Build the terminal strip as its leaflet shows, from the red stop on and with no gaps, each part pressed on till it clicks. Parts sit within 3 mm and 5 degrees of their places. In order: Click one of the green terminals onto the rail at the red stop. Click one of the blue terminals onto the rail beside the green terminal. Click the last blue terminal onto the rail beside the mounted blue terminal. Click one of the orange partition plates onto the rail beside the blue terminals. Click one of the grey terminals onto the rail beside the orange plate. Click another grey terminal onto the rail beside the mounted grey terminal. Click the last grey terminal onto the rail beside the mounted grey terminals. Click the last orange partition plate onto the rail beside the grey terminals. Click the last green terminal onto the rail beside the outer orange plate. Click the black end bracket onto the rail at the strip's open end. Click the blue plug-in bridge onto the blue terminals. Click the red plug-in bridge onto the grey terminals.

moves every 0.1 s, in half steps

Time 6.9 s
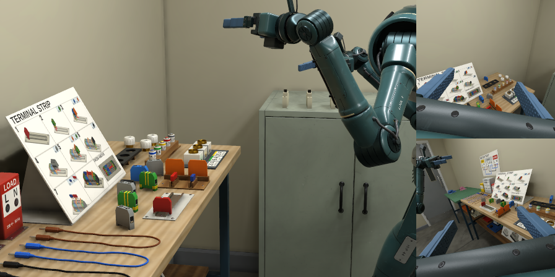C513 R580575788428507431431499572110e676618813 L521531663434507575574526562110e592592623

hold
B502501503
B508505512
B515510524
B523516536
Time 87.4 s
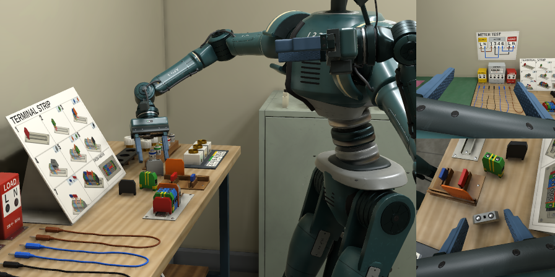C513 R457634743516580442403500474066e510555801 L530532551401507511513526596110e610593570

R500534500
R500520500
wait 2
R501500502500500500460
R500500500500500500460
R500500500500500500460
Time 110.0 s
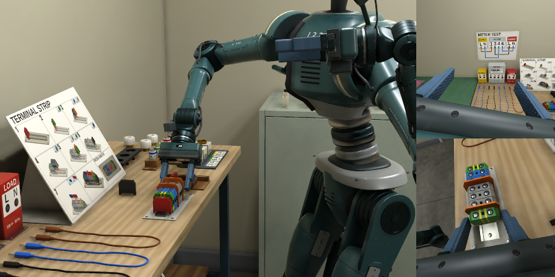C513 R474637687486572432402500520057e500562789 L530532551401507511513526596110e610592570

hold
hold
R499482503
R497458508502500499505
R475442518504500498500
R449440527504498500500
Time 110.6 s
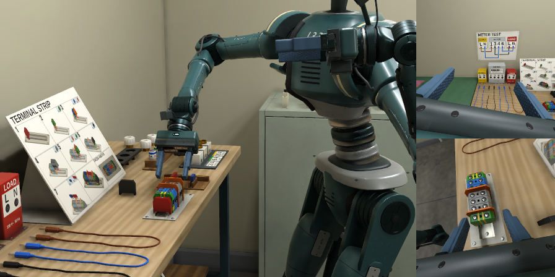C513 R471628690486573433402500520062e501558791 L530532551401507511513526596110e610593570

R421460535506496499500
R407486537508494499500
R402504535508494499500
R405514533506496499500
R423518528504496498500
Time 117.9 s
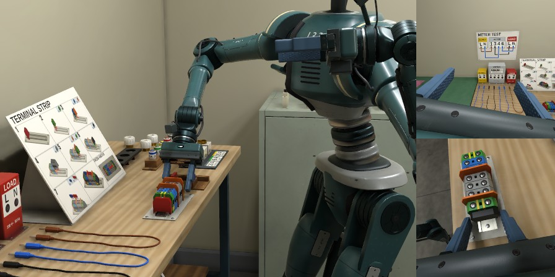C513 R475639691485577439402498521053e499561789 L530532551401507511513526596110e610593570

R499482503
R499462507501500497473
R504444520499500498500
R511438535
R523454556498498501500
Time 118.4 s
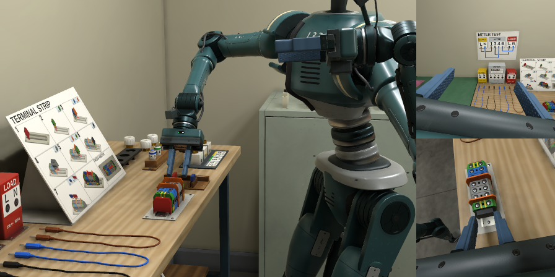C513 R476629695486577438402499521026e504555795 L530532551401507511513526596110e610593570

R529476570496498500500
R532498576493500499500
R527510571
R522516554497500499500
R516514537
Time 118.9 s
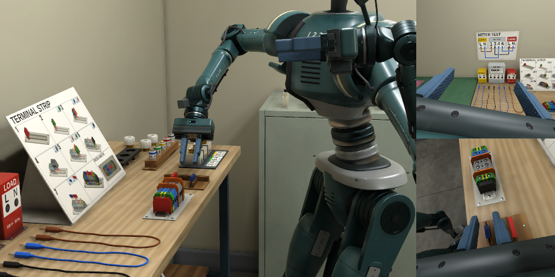C513 R483627712486575435402500521026e522552809 L530532551401507511513526596110e610593570

R506508519
hold
hold
hold
R504518498498500501500
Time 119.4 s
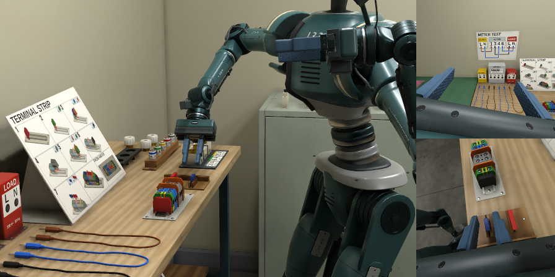C513 R484629716487575435402501521026e524551810 L530532551401507511513526596110e610593570

R508536499
R506542499498500501500
R502538499
R500522500
R500508500
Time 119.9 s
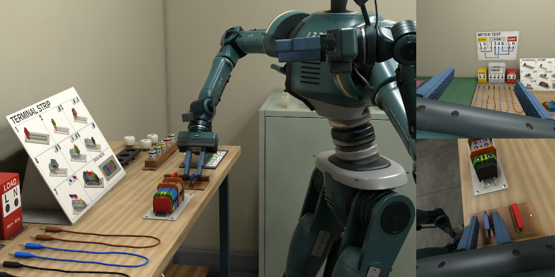C513 R486637715486574434402500520026e521554808 L530532551401507511513526596110e610593570

hold
R500500500500500500474
hold
hold
hold
hold
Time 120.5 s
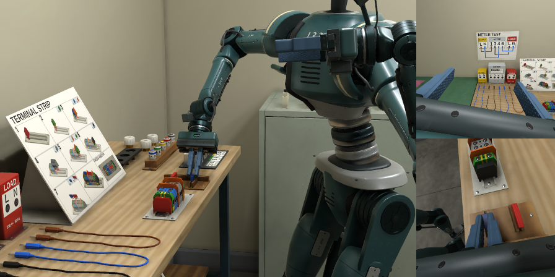C513 R486637716486574434402500520008e521554808 L530532551401507511513526596110e610593570

hold
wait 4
R500496500
R500478500
R500454500
R500430500
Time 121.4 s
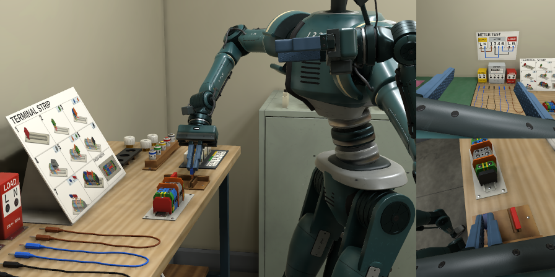C513 R486630716486574434402500521008e523553809 L530532551401507511513526596110e610593570

R498418495
R489430465
R481454434500498500500
R474478413e412502449
R470494408e404498438
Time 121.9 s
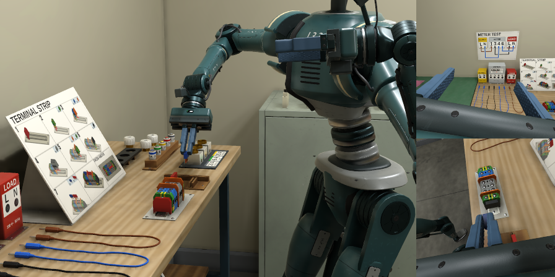C513 R481617701487574434402500520008e516551805 L530532551401507511513526596110e610593570

R471500406
R473502405
R470500404
R469500406
R473506416
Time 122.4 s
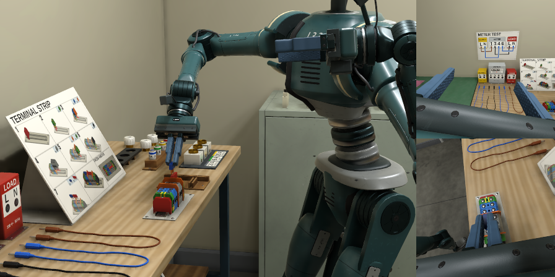C513 R473617675486574434402500520008e494553784 L530532551401507511513526596110e610593570

R479514428e458508431
R484526455e474510452
R491532480 L500500500
R498526496
R502514499
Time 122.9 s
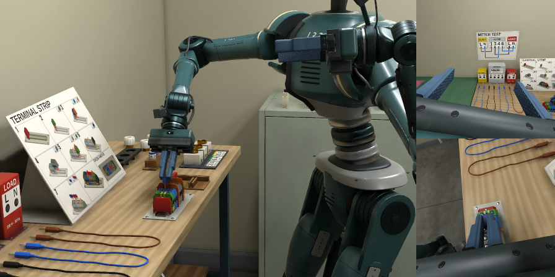C513 R470624667486574434402500520008e488557773 L530532551401507511513526596110e610593570

R500504500
hold
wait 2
R499502503502500499500
R498504501
R498506501503502501500
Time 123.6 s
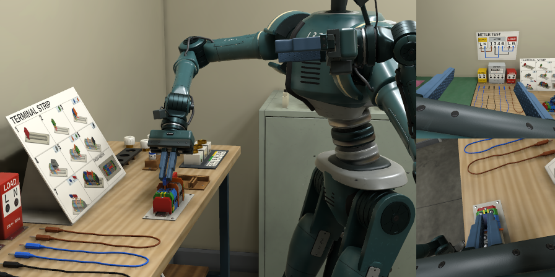C513 R470624667486574435402500520008e488557773 L530532551401507511513526596110e610593570

R500508500
R500508500500500500500
R500512500
R501512502
R501512502
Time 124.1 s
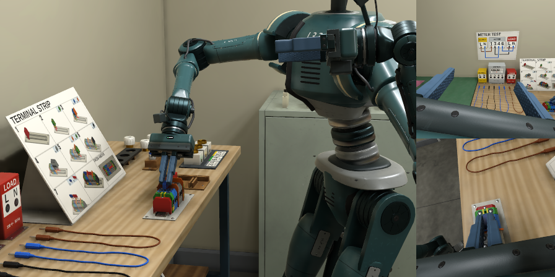C513 R470627667486575435402499521008e488559772 L530532551401507511513526596110e610593570

R501512502502500499500
R501512502
R501514502
R501518502504500498500
R501524502
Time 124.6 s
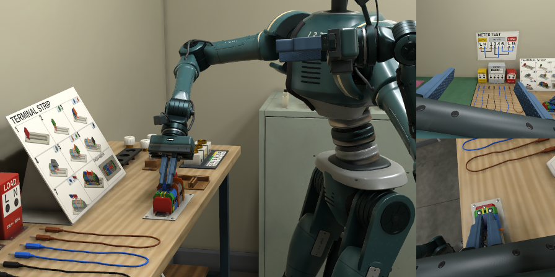C513 R470628667486574435402499521008e488560772 L531532551401507511513526596110e610593570

R501528502505500498500
R501534502
R501538502507500497500
R499542503
R499546503
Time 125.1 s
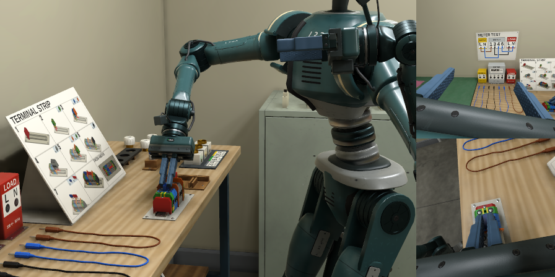C513 R470628667485574434402499520008e488560772 L531531551401507511513526596110e610593570

R497504497502500499500
hold
R497502497
R497502497500500500500
hold
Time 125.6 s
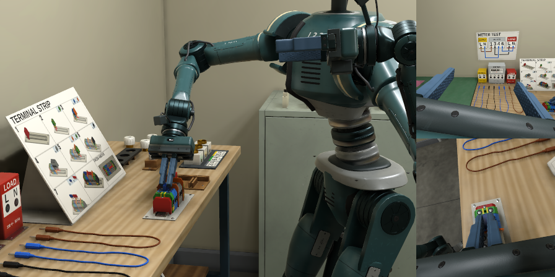C513 R470628667486574434402499520008e488560772 L530532551401507511513526596110e610593570

hold
R500500500
hold
hold
hold
R499500498500500500510
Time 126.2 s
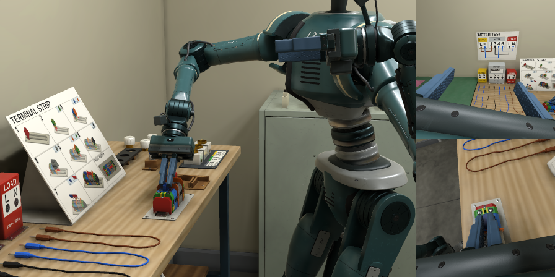C513 R470628667486574434402499520008e488560773 L530532551401507511513526596110e610593570

R499500498500500500508
R500502500
hold
R501498502
R499480503
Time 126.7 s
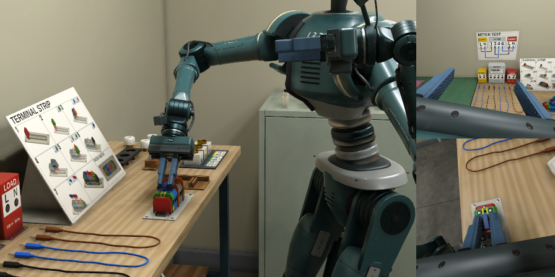C513 R470628667486574434402499520016e489560773 L530532551401507511513526596110e610593570

R500460509500500500510
R500452530
R502456554
R503482575
R502508589
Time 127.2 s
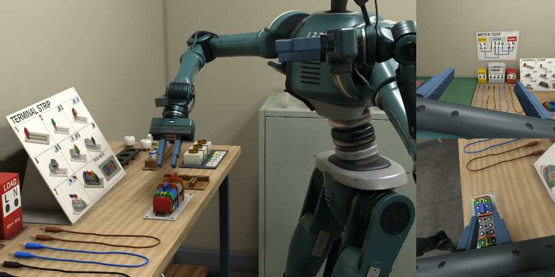C513 R470619680486574434402499520026e494554784 L530532551401507511513526596110e610593570

R502522593e552488569
R502524593
R499524592500502500500
R501526591
R500524590
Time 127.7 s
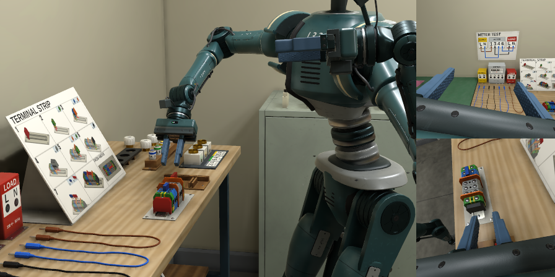C513 R471625705486574434402500521026e510553800 L530532551401507511513526596110e610593570

R500522583
R501516565
R501512546
R500506524
hold
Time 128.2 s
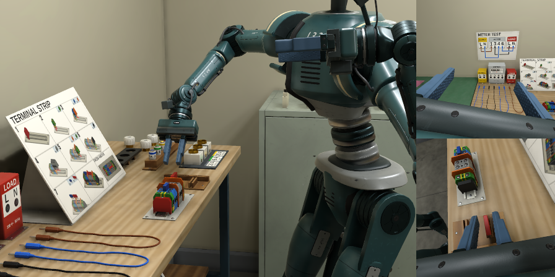C513 R471628718486574434402500521026e520552807 L530532551401507511513526596110e610593570

hold
hold
R504518500502500499500
R506536499
R504542500
R503536501
